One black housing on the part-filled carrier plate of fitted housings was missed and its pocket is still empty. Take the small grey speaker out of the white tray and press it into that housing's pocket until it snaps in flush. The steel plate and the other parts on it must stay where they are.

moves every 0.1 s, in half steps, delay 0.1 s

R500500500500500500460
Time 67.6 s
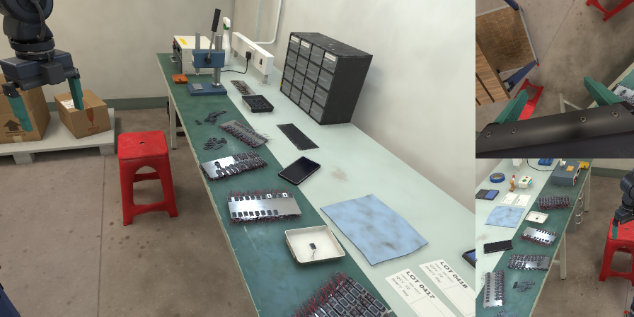C534 R408577388500600500544500590110e355437309

R518506495500504500460
R546514489500508500460
R583524482500514500460
R611534474500518500460
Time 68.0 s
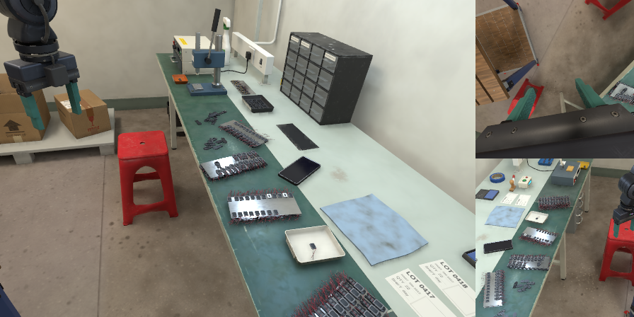C534 R411578388500600500546500589070e355438309

R629540471500522500460
R637542469500526500460
R641544468500528500460
R643544467500530500475
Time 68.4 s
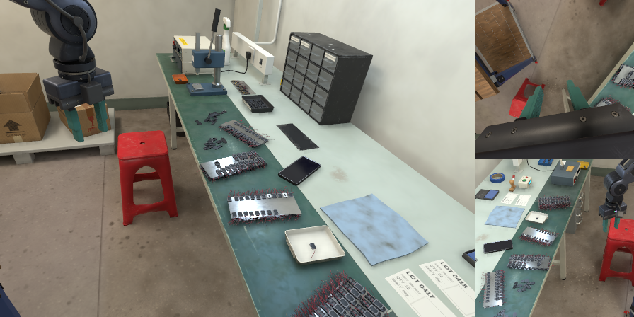C534 R430584383500600500556500583036e365442313

R643542467500532500500
R641544468500532500500
R641544468499534498500
R643544467499534498500
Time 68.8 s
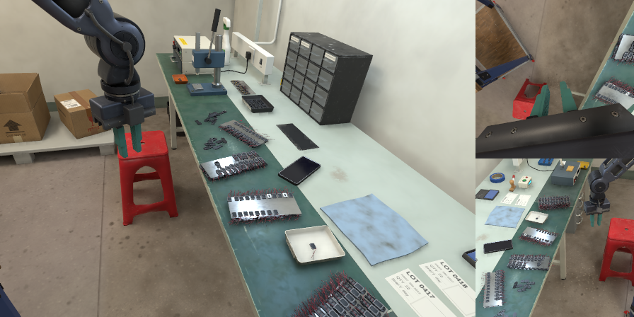C534 R451590378499600500569501573022e377448318

R641544468501536497500
R641542468502536499500
R641544468502536499500
R641544468500534500500
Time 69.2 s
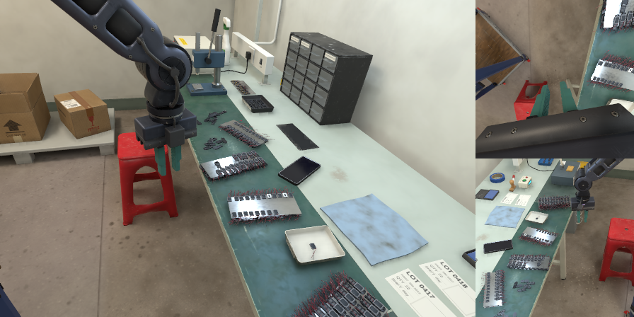C534 R473597373500600500581500558022e390457322

R641544468500534500500
R641544468499532498500
R641546468499532498500
R639548468499530498500
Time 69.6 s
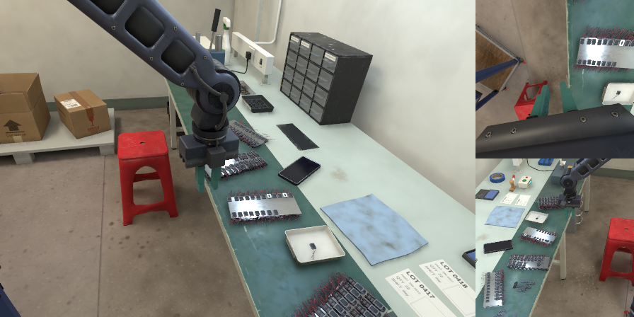C534 R494604368499600500590501543022e403468325

R640550466500528500500
R639552468502526499500
R636556468502522499500
R635560469501520497500
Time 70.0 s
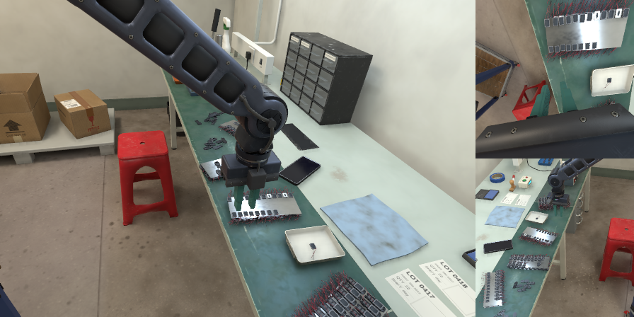C534 R515611364499600500596501529022e416482326

R631562470
R625562471
R609556475500504500500
R588548479
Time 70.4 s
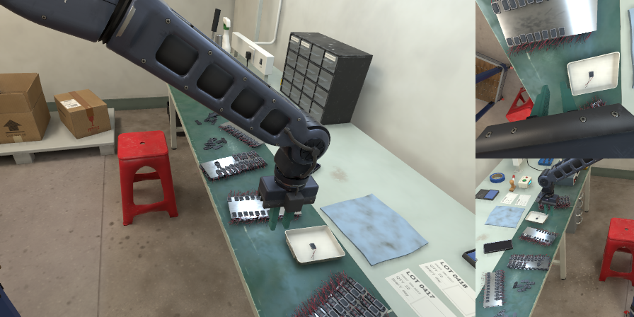C534 R535620359500600500597500522022e430499325

R561534487
R536520491
hold
hold
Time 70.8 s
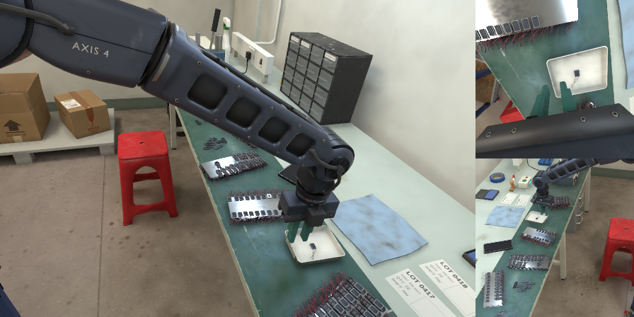C534 R544626357499600500598501521022e438512323

hold
hold
R520506508
R541512515500498500500
R560522521500496500500
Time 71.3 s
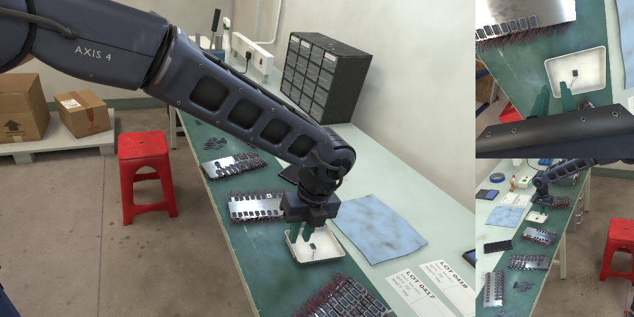C534 R546626357500600500598500522022e438513323

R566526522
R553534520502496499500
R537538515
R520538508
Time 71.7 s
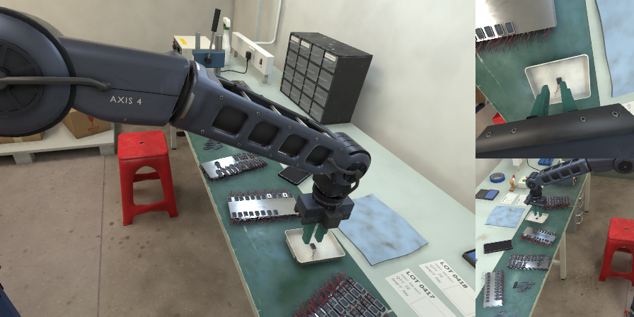C534 R555630360499600500597501523022e444527322

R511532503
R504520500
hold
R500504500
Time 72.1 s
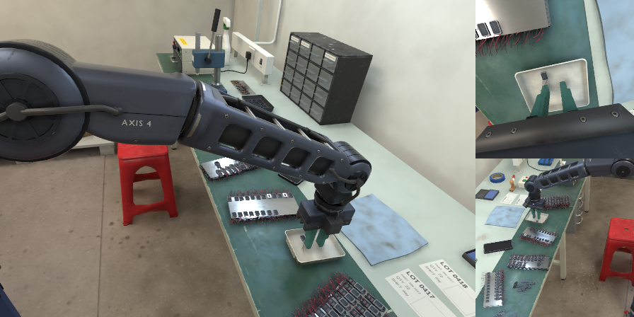C534 R557635361500600500597500524022e446534322

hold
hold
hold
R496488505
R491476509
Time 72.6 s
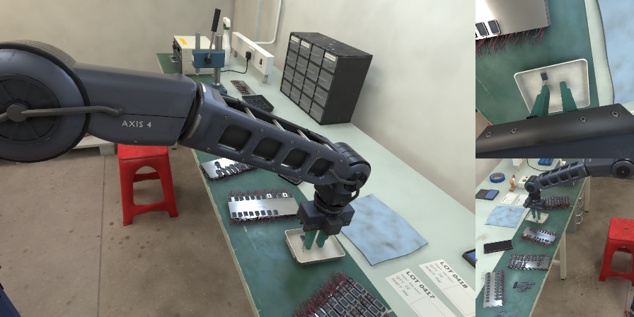C534 R557635361500600501597500524022e446534322

R483474520500498500500
R474484529
R474500532
R476510528498498501500
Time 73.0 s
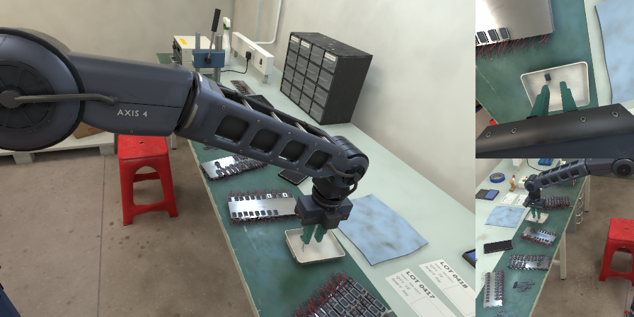C534 R555632363500600501597500524022e444531323

R484518517
R493520508
R497514504
hold
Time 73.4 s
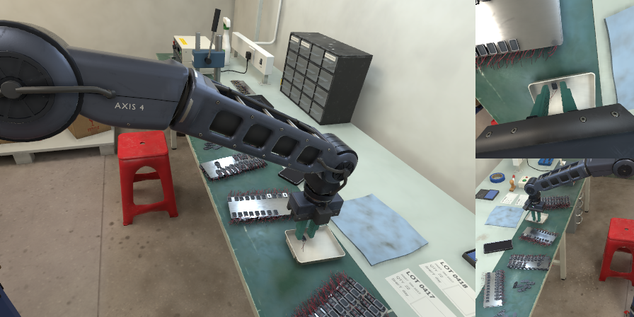C534 R552634366499600500597501525022e443530326

hold
hold
R500504500
R500508500
R500510500
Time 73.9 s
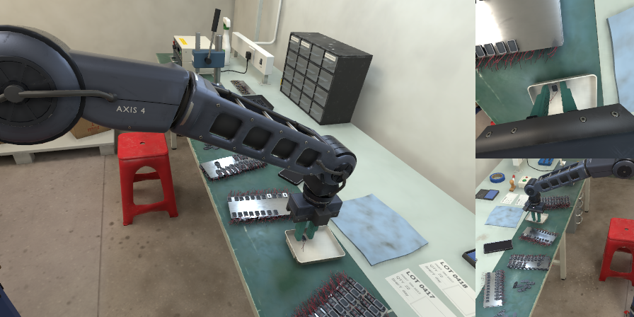C534 R552636367499600500597501525022e443531326

R500510500
R500508500
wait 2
R499502498
R499498498500500500500
hold
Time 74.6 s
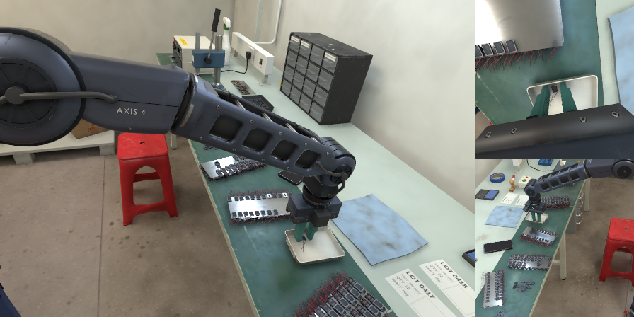C534 R552636367500600500597500525021e443532326

hold
R500498500
R500498500500500500495
hold
hold
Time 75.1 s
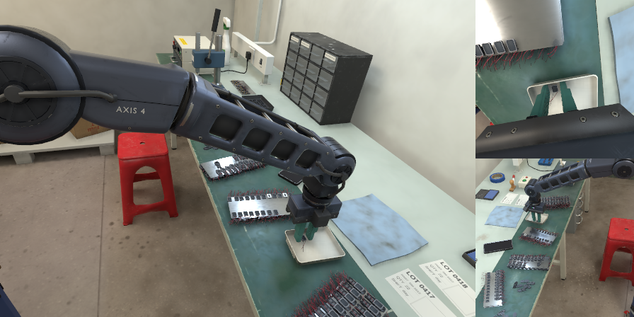C534 R552636366500600500597500525022e443531326

hold
R500498500500500500495
hold
R500500500500500500497
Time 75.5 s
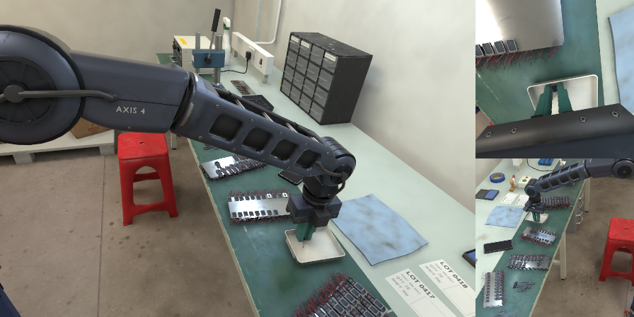C534 R552636366500600500597500525012e443531326

hold
R500500500500500500497
R500500500500500500497
hold
R500500500500500500497
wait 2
R500482500
R499462503
R493430508
R483408520
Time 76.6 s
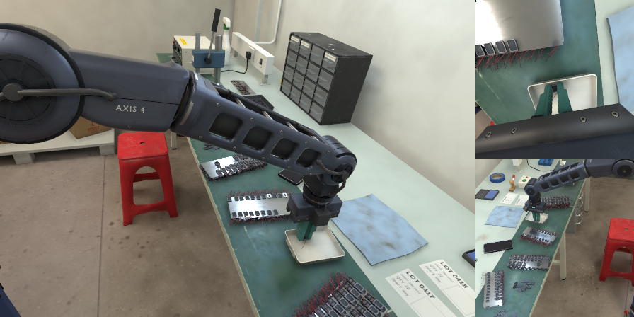C534 R552635366500600500597500525011e443530326

R460408545
R438420571
R417450592500498500500
R408472604
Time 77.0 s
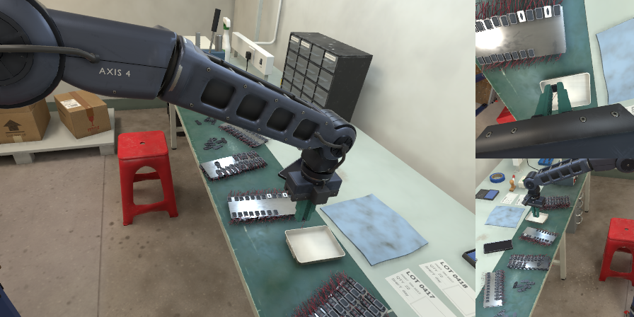C534 R548621372500600500597500525011e439520328

R403488609
R401496612e437466566
R402496611
R401500612
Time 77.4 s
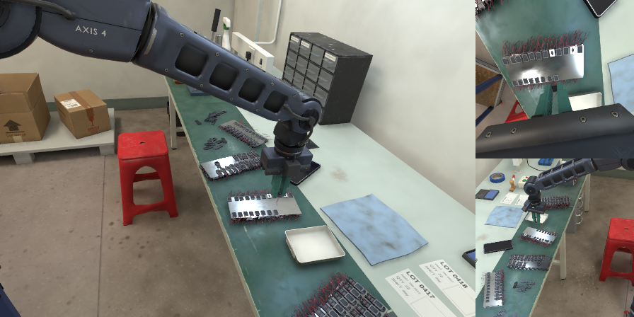C534 R534618388500600500597500526011e430512337

R402498611
R401498612
R401498612500498500500
R400500611
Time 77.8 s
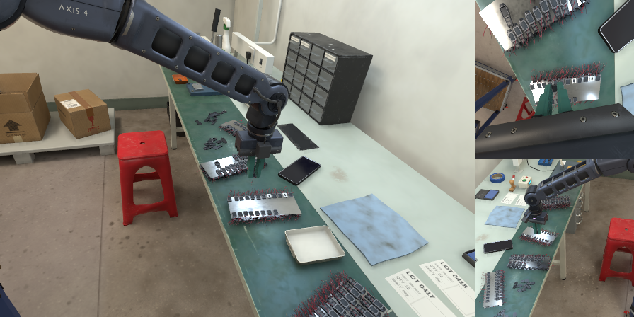C534 R521618403500600500597500526011e420509346

R402504607
R408506604
R419510592
R432514578
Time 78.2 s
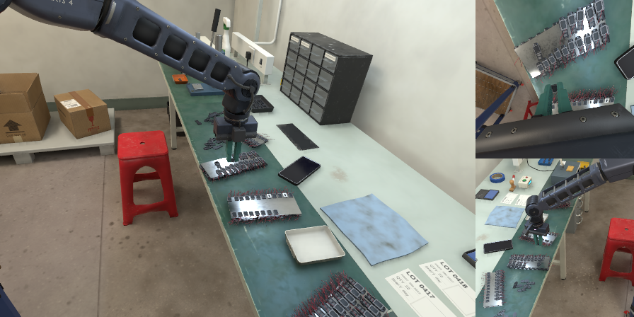C534 R504618422500600500596500527011e412508354

R450518555
R464518539
R480514522
hold
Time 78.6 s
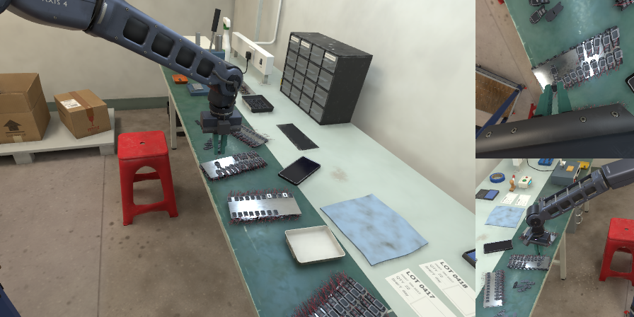C534 R495621432500600500596500527011e407510360

hold
hold
hold
R503512505497498499500
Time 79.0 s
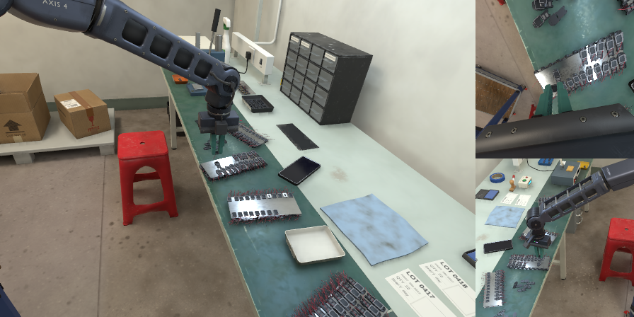C534 R494622433500600500596500527011e407510360

R506522511495494498500
R506534515492490497500
R505536513492490497500
R503536510495492498500
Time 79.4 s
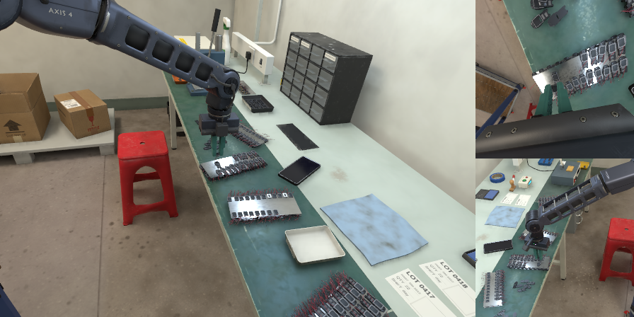C534 R495625435501600497595500530011e407514362

R503532505496494497500
R501530502
R500524500
R500520500
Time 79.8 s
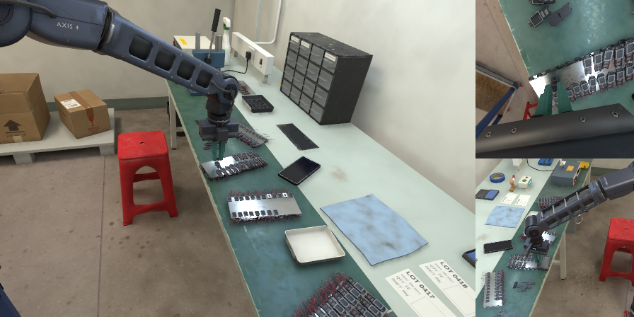C534 R495630436502600495594500533011e407519364

R500516500
hold
hold
hold
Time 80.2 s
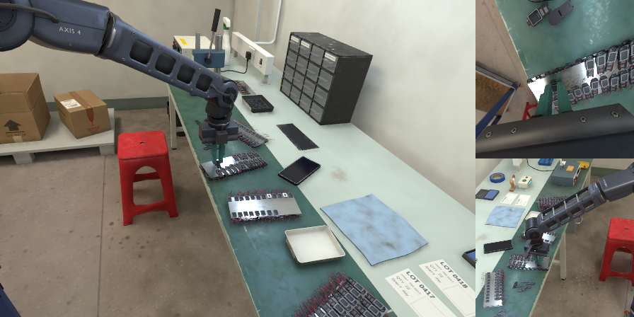C534 R495632436502600495594500533011e408521364

hold
R500502500
R500504500
R500506500
R500506500
hold
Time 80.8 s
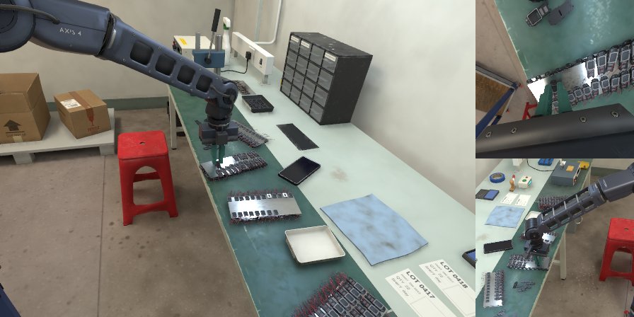C534 R495633436502600495594500533011e408521364

R500504500500500500505
hold
hold
hold
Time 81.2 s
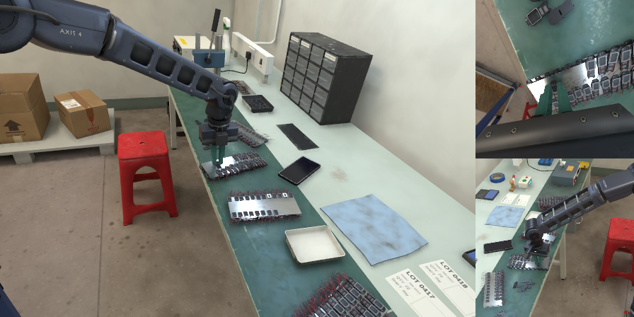C534 R495633436502600495594500533011e408521365

R499504498
hold
hold
R500496500
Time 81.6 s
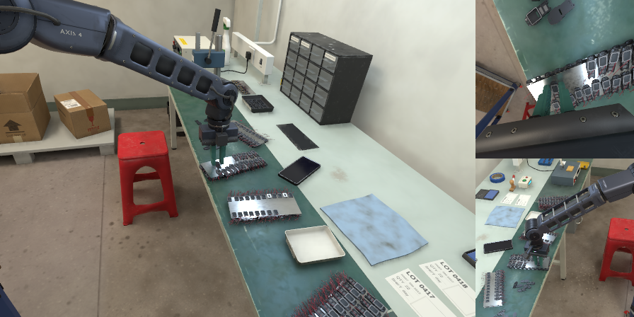C534 R495633436502600495594500533016e408521365

R500492500
hold
R500492500
hold
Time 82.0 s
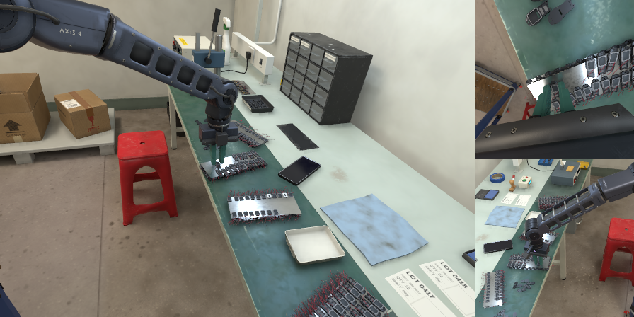C534 R495633436502600495594500533016e408521364

R500498500
hold
hold
hold
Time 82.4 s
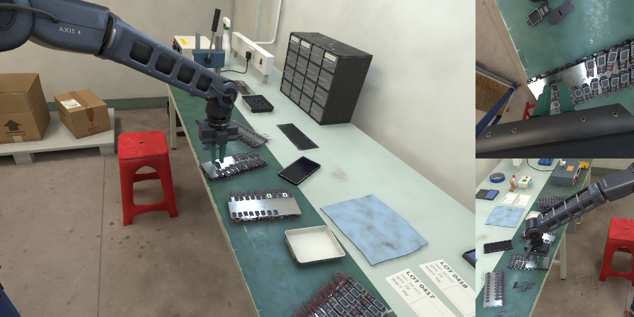C534 R495632436502600495594500533016e408521364

hold
hold
hold
hold
hold
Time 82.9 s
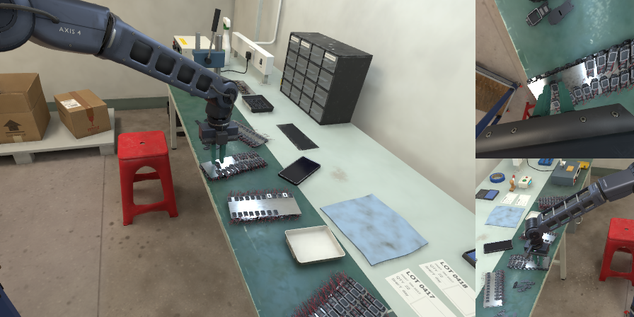C534 R495632436502600495594500533016e408521364

hold
hold
hold
hold
hold
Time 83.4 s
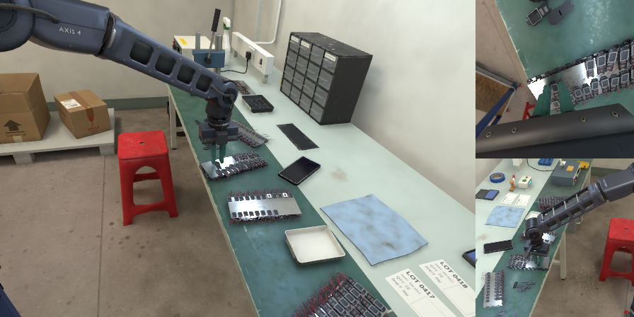C534 R495632436502600495594500533016e408521364

R500500500500500500495
hold
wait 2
R500498500500500500497
hold
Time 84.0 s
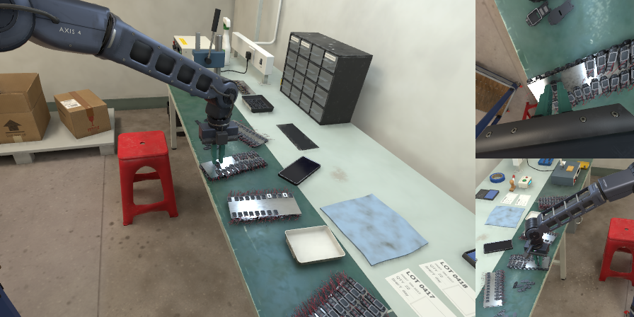C534 R495632436502600495594500533006e408521364

R500498500500500500497
R500500500
hold
R499500498504500503500
R501500497509500504500
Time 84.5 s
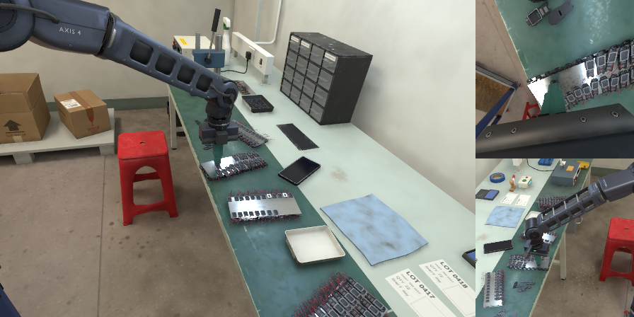C534 R495632436502600495594500533000e408521364

R501500497511500503500
R501504497508500503500
R500504500
R500504500
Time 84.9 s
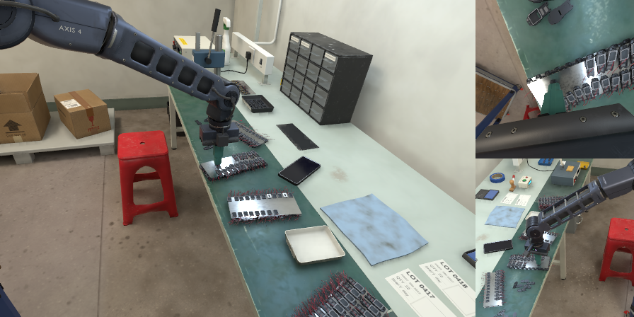C534 R495633435500600500594500533000e409519363

R500504500
R500504500
hold
hold
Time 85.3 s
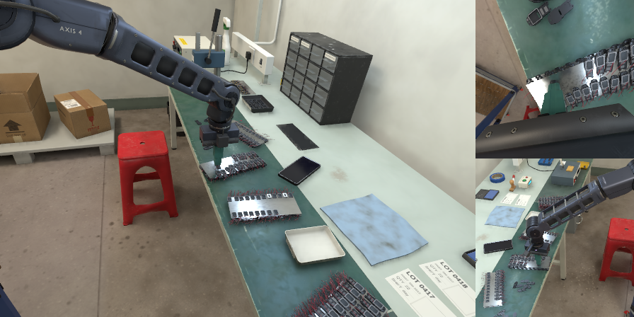C534 R495633435500600500594500533000e410519362

hold
hold
R500502500
hold
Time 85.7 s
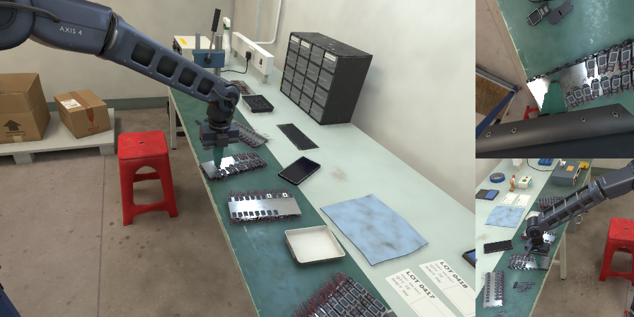C534 R495633435500600500594500533000e410519362

R500500500
R500496500
R500484500
R500470500500500500540
R500446500500500500540
R500426500500500500540
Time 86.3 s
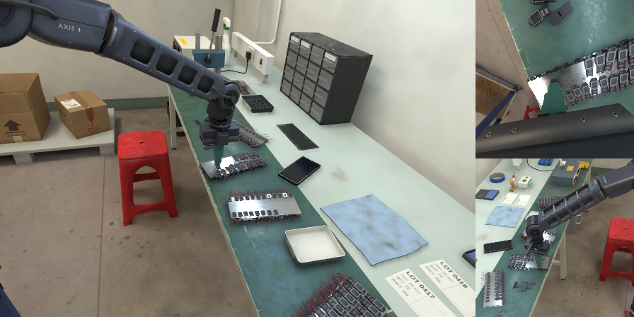C534 R495631435500600500594500533000e409518362

R500408500500500500540
R500400500500500500540
R500404500500500500534
R500418500
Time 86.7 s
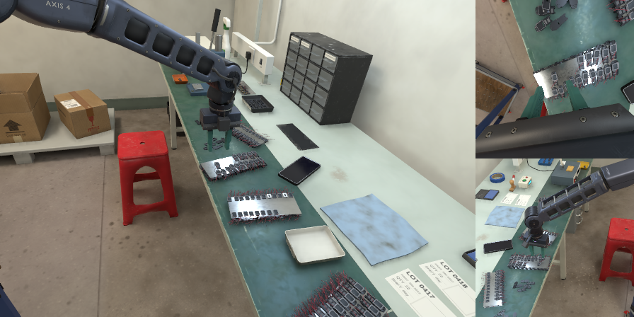C534 R495618435500600500594500533054e408511360

R500442500
hold
R500486500
hold
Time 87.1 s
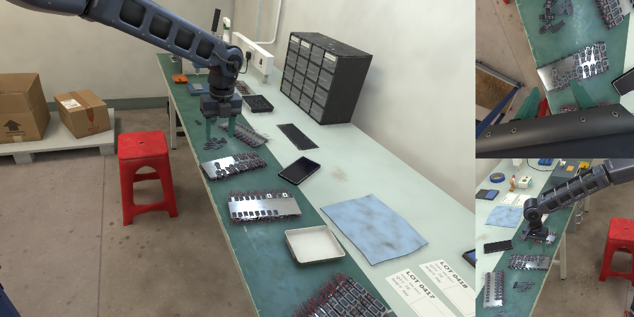C534 R495609435500600500594500533060e406506359

hold
hold
hold
hold
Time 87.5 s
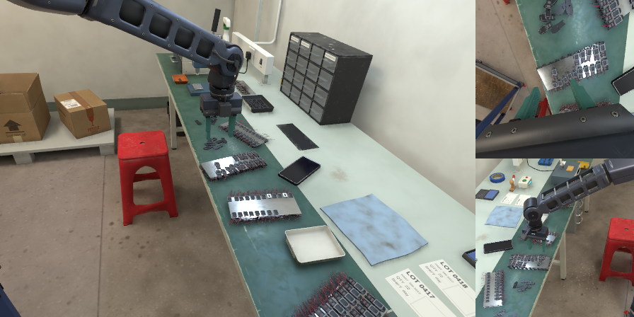C534 R495609435500600500594500533060e406506359

hold
hold
hold
hold
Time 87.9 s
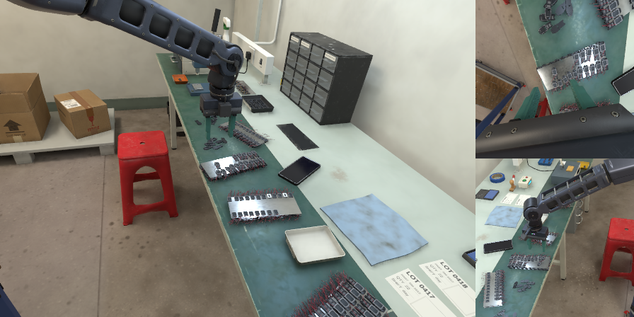C534 R495609435500600500594500533060e406506359

done
